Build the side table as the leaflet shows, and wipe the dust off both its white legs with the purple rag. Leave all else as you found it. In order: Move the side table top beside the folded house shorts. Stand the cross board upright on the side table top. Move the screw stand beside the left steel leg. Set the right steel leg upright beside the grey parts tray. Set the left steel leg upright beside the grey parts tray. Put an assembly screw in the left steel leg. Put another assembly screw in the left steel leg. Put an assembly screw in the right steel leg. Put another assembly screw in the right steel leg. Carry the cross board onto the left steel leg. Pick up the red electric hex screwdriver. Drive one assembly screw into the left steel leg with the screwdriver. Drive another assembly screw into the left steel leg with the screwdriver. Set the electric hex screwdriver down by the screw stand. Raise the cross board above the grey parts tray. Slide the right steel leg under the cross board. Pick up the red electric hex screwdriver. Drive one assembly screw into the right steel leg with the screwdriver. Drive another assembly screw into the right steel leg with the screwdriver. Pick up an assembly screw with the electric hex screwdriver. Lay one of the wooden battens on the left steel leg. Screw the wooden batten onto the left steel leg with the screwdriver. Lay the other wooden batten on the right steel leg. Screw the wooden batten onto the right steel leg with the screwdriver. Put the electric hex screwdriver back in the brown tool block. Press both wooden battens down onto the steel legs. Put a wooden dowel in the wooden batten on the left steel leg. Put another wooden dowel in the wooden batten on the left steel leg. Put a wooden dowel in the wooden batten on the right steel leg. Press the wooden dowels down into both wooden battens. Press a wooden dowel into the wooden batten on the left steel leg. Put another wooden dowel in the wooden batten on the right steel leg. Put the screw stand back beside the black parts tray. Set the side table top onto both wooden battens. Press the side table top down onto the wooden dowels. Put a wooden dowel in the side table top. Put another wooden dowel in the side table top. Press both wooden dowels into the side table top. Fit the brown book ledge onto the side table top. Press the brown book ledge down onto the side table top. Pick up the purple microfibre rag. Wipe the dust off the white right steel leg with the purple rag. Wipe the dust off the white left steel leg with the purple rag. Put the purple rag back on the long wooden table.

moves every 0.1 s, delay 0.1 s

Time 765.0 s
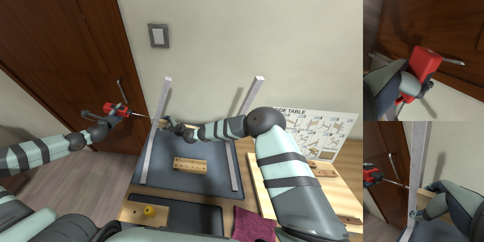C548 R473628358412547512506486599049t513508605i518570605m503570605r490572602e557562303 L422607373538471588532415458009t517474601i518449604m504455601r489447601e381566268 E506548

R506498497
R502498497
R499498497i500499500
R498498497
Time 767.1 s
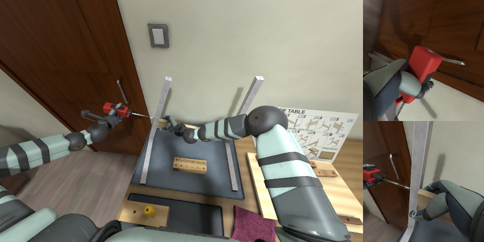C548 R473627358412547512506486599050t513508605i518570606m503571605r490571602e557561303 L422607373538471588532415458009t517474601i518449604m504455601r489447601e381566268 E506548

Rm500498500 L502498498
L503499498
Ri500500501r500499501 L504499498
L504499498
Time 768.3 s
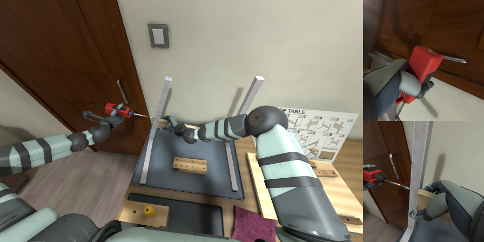C548 R473627358412547512506486599049t513508605i518570605m504571605r490571602e557561303 L424608373538471588532415458009t517474601i518449604m504455601r489447601e382566269 E506548

hold
Rm499499501
Rr499499500
Ri500500501 L501498499
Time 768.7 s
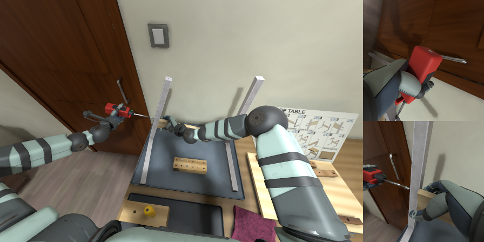C548 R473627358412547512506486599049t513508605i518570605m503570605r490571602e557561303 L424608373538471588532415458009t517474601i518449604m504455601r489447601e382566269 E506548

hold
hold
Ri500501500
Rm501500500r501500500
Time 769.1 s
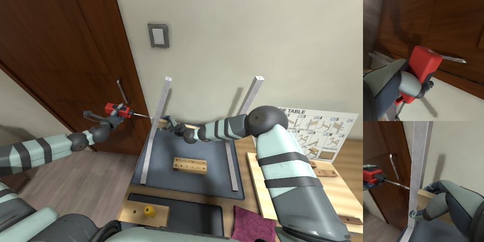C548 R473627358412547512506486599049t513508605i517570606m503570606r489571602e557561303 L424608373538471588532415458009t517474601i518449604m504455601r489447601e382565269 E506548

hold
hold
Rm500500499r500500501 Lr502505499
hold
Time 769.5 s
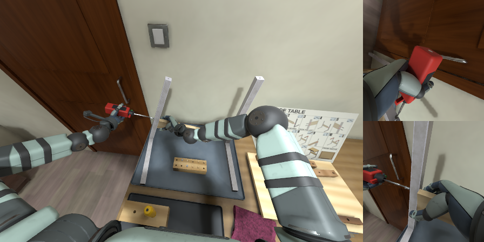C548 R473627358412547512506486599049t513508605i517570605m504571605r490571602e557561303 L424608373538471588532415458009t517474601i518449604m504455601r490447601e382565269 E506548

Ri501501500
L501498498
Rr500500499
hold
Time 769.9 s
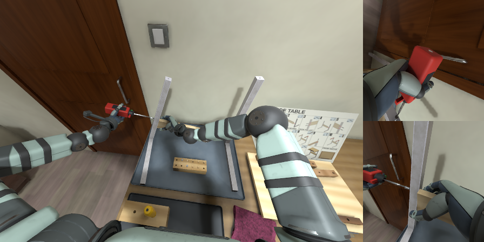C548 R473627358412547512506486599049t513508605i518570605m503571605r489571603e557561303 L424608373538471588532415458009t517474601i518449604m504455601r491447601e382566269 E506548

L501499498
hold
L502499498
hold
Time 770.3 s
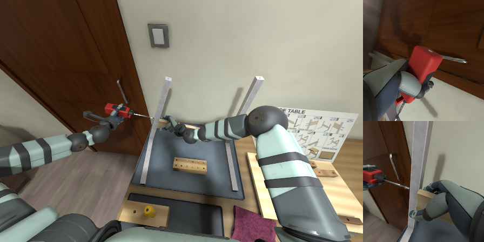C548 R473627358412547512506486599049t513508605i518571605m503571605r489571602e557561303 L424608373538471588532415458009t517474601i518449604m504455601r491447601e382566269 E506548

hold
hold
Ri500501500
hold
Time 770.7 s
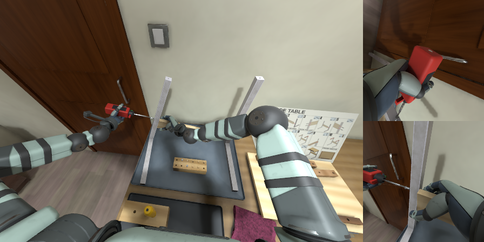C548 R473627358412547512506486599050t513508605i518571605m503571605r489571602e557561303 L425608373538471588532415458009t518474601i518449604m504455601r491447601e382566269 E506548

hold
hold
hold
hold
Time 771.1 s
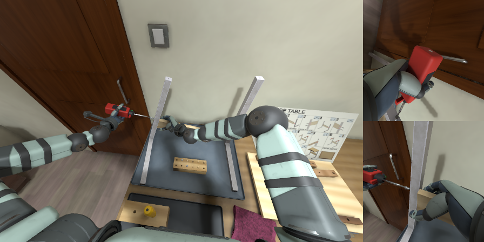C548 R473627358412547512506486599050t513508605i517571605m503571605r489571602e557561303 L425608373538471588532415458009t517474601i518449604m504455601r491447601e382566269 E506548

L500498499
L499497499
L498497498
L498497498
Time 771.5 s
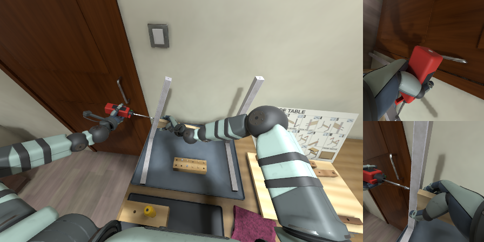C548 R473627358412547512506486599050t513508605i517571605m503571605r489571602e557561303 L424608373538471588532415458009t517474601i518449604m504455601r491447601e382566269 E506548

L498498498
L499497499
Ri501500500 L499497499
L498497499
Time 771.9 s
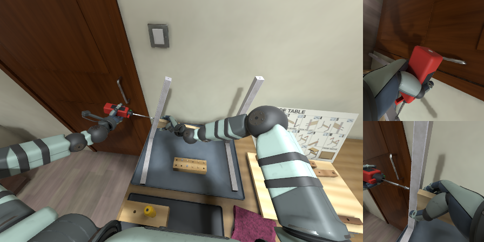C548 R473627358412547512506486599050t513508605i518571605m503571605r489571602e557561303 L423607373538471588532415458009t517474601i518449604m504455601r491447601e381566268 E506548

L498497499
L499497498
Rm500500501 L499497498
hold
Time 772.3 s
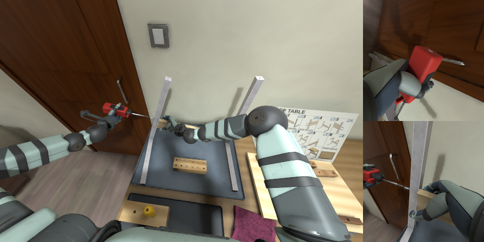C548 R473627358412547512506486599050t513508605i518571605m503571605r489571602e557561303 L422607373538471588532415458009t517474601i518449604m504455601r491447601e381567267 E506548

hold
hold
hold
Ri499500500
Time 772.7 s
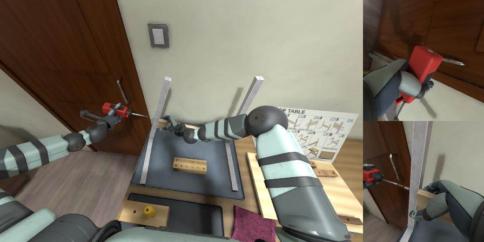C548 R473627358412547512506486599050t513508605i518571605m503571606r489571602e557561303 L422607373538471588532415458009t517474601i518449604m504455601r491447601e381567267 E506548

hold
hold
hold
L499495499
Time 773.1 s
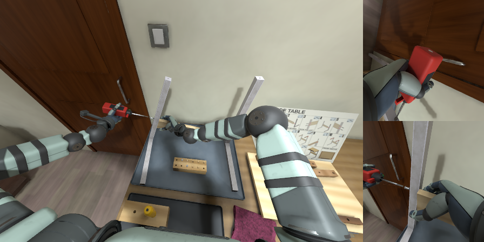C548 R473627358412547512506486599050t513508605i517571605m503571606r489571602e557561303 L422607373538471588532415458009t517474601i518449604m504455601r491447601e381567267 E506548

L497490499
L496480500
L498470502500500499500
L506463505500500497500t504464482r500505499
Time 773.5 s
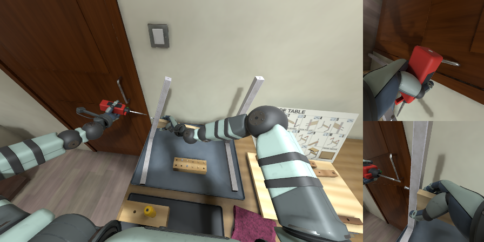C548 R473627358412547512506486599050t513508605i517571605m503571606r489571602e557561303 L420601373538471588532415458009t517474601i518449604m504455601r491447601e380567264 E506548

L515460508499500496500
L521459510499500496500
L523460510499500496500
L523460510499500495500
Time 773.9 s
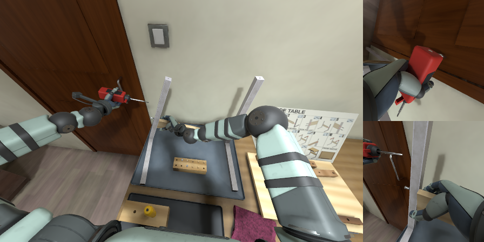C548 R473627358412547512506486599050t513508605i517571605m503571606r489571602e557561303 L426585378536469588526413459009t518473601i518449604m504455601r491447601e382559266 E506548

L524461509500500496500
L528467506500500497500
L533474504500499498500
L536483501
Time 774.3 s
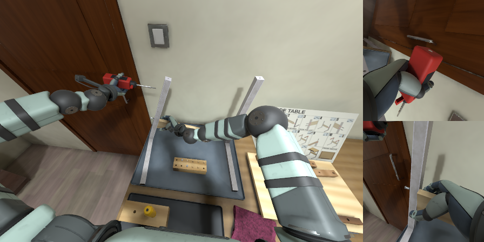C548 R473627358412547512506486599050t513508605i517571605m503571606r489571602e557561303 L437570382534467588521411459009t518473601i518449604m504455601r491447601e389547272 E506548

L536491498499500500500
L531497496
L527501495
L526504495
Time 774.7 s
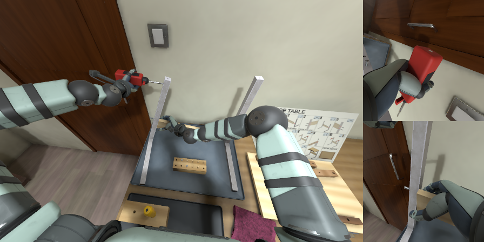C548 R473627358412547512506486599050t513508605i517571605m503571606r489571602e557561303 L453567381533467588521411459009t518473601i518449604m504455601r491447601e400537280 E506548

L525503496
L524503496500500500500
L521502496
L514501497
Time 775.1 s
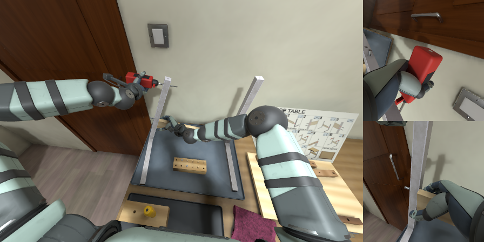C548 R473627358412547512506486599050t513508605i517571605m503571606r489571602e557561303 L462569380533467588521411459009t518473601i518449604m504455601r491447601e406534283 E506548

L508500498
hold
hold
L501498498
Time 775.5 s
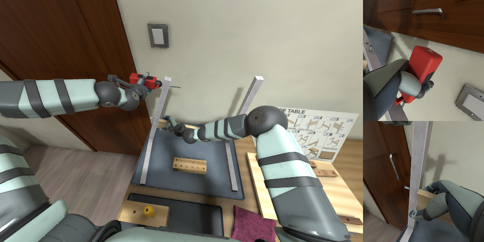C548 R473627358412547512506486599050t513508605i517571605m503571606r489571602e557561303 L464570380533467588521411459009t518473601i518449604m504455601r491447601e409533285 E506548

hold
hold
hold
hold
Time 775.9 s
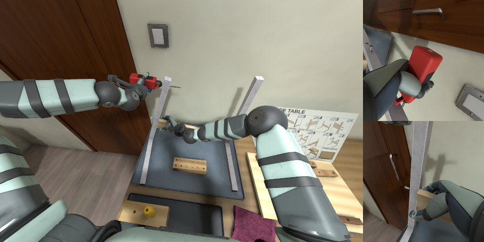C548 R473627358412547512506486599050t513508605i517571605m503571606r489571602e557561303 L464570380533467588521411459009t518473601i518449604m504455601r491447601e409533285 E506548

hold
hold
R502500500500500498500t500503500i500497500m500496500r500497500
R503501502500500496500t500505500i500495500m500495500r500495500 L501498497
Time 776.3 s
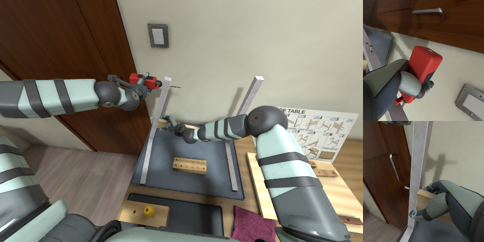C548 R473627358413547512506486599050t513509605i517571605m503571606r489571602e557561303 L465570380533467588521411459009t518473601i518449604m504455601r491447601e409533285 E506548

R503503505499500494500i500495500m500494500r500495500
R505504507499501492500t500504500i500495500m500494500r500495500 L500498496
R505504508499501491500t500504500i500495500m500494500r500495500
R505505508498500491500t500504500i500495500m500494500r500495500 L501499497
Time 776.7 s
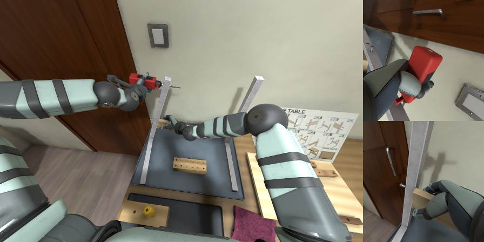C548 R475630361419557512505487599036t513514605i517564605m503562606r489564602e555558302 L464570379533467588521411459009t518473601i518449604m504455601r491447601e409533285 E506548

R505506507498500491500t500504500i500495500m500494500r500495500 L501499497
R506506507499500492500t500504500i500495500m500494500r500495500 L501498496m500502499r500506498
R505508503500500495500t500504500i500495500m500494500r500496500
R504509499500500498500t500505500i500495500m500494499r500496500 L501498497
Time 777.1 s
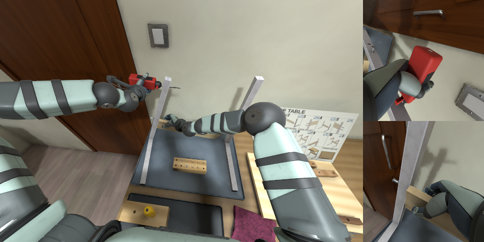C548 R477633364426566510503488599025t513519605i517558605m503555606r489558602e552558302 L464570378533467588521411459009t518473601i518449604m504455601r490447601e408533284 E506548

R503508498t500505500i500495500m500494499r500496500 L501498497
R502505498t500505500i500495500m500494500r500496500 L500498496
R501502498t500505500i500495500m500495500r500496500
Rt500505500i500495500m500501500r500496500 L500499497
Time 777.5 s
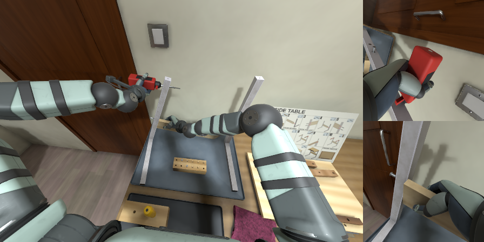C548 R477636364426566510503488599015t513523605i517552605m503550606r489554602e552559302 L464570377533467588521411459009t518473601i518449604m504455601r490447601e408533284 E506548

Rt499500500i500495500m500501499r500496500 L501498496
R501500498499500500500t500503499i500499500m500497499r500495500
R501500499497499500500t502522492i500489495m500490496r500498499 L501498498
R501500500494498500500t505539479i499478489m501485494r501494498
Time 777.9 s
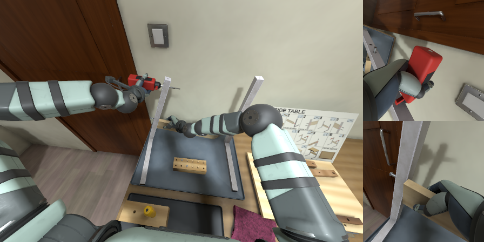C548 R477636364426567509503489599013t513524605i517550606m503551606r489551603e552559302 L464570377533467588521411459009t518473601i518449604m504455601r490447601e407533284 E506548

R501499500492497500500t508548467i499472484m501482491r501492497
R501499501490497500500t508547467i498474484m501483491r501493497
R501499501490496500500
R501499501489496500500
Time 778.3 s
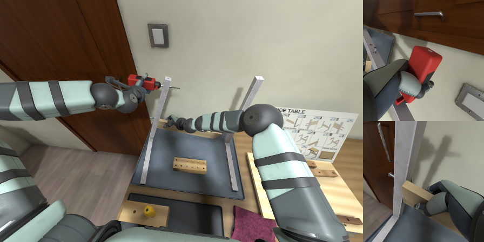C548 R477636365426567497498502600010t511526604i518548605m502551606r490552602e553559303 L464570377533467588521411459009t518473601i518449604m504455601r490447601e408533284 E506548

R501499501488496500500i498474485m502481490
R501499501487495500500
R502500500486494500500m502478489
R501500500485494500500
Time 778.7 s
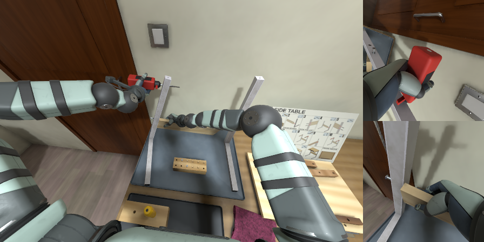C548 R477636366426566488495512599011t510527604i518548605m503553606r490555602e553560303 L463570377532466589522412459009t518473601i518449604m504454601r491446601e408532284 E506548

R501500500484494499500
R501500499484493499500t512545469r500489496
R501500499485493500500
R501501498486493500500
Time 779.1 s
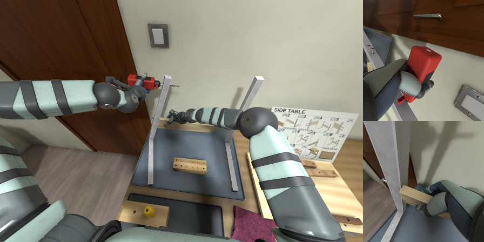C548 R477636367427564478491523597012t509528603i518549605m505555607r491558603e552562303 L463570378531466589523412458009t519473601i519449604m504454601r491446601e409532284 E506548

R501501498487494499500t513544470m500474487r499488496
R501501498488495499500 Lt502465483i496533484m500504498
hold
hold
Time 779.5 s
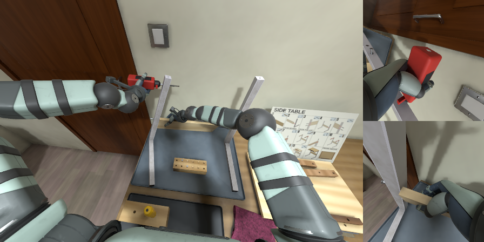C548 R478635366428563472489530595012t508529603i519550606m504558607r490561603e552564303 L463569378531466589523412458010t519473601i519448604m504454601r491446601e409532284 E506548

Rt516542471m500471486r500487496
hold
hold
hold
